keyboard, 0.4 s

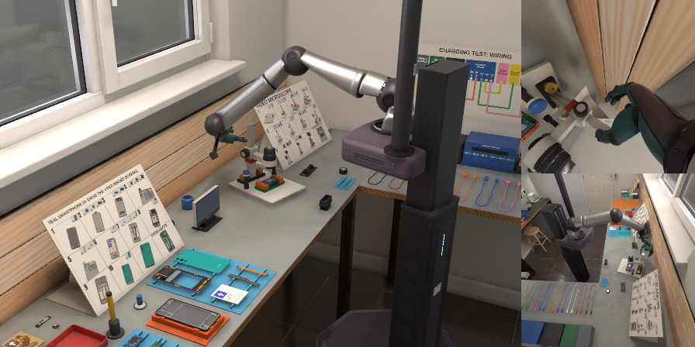R -96 860 2185, 71 44 56, -68 22 70, 60, tips 15 9 124, 24 84 125, 6 85 125, -10 40 64, -22 40 58. Base. Camera 1053, 0 42 91, 100 1 0

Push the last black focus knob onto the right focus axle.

> d41 r52 w32 k4 e4 j10 ring 0 0 1 little 1 0 1
